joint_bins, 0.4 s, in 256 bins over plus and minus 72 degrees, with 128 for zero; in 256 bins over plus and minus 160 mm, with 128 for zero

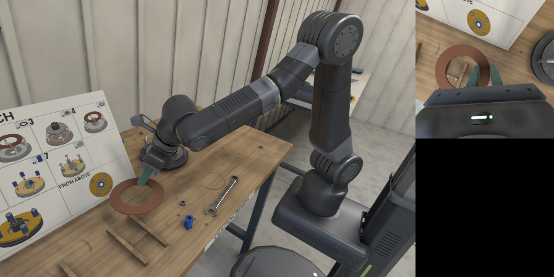R joints -58 38 81 -17 42 -139, 470 454 93, 34 19 -92, 47 -88 -1, 24. Torso joints 411. Base. Camera 71 816 536, 45 -75 -49, -81 -57 13

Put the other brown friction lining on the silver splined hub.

144 118 140 127 126 129 0 128 128 128 128
